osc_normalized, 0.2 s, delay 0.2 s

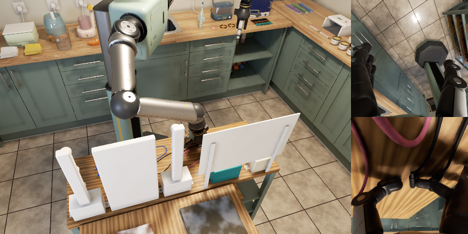R 457 -306 6, 11 25 -96, -86 51 3, 20, tips 0 -21 129, 23 98 133, 0 17 129, -23 100 132. L 501 418 276, 0 0 -100, 0 -100 0, 126, tips 0 76 145, 23 -74 147, 0 -74 147, -23 -74 147. Base. Camera 572 -1123 994, -21 69 -70, 95 30 1

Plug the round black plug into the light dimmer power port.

[0.000, 0.000, 0.000, 0.000, 0.000, 0.000, 0.65, 0.000, 0.000, 0.000, 0.000, 0.000, 0.000, 0.000, 0.000, 0.000, 0.000, 0.000, 0.000, 0.002, 0.001, -0.001, 0.000, 0.000, 0.000, -1.00, 0.000, 0.000, 0.000, 0.000, 0.000, 0.000, 0.000, 0.000, 0.000, 0.000, 0.000, 0.000, 0.000, 0.000, 0.000]
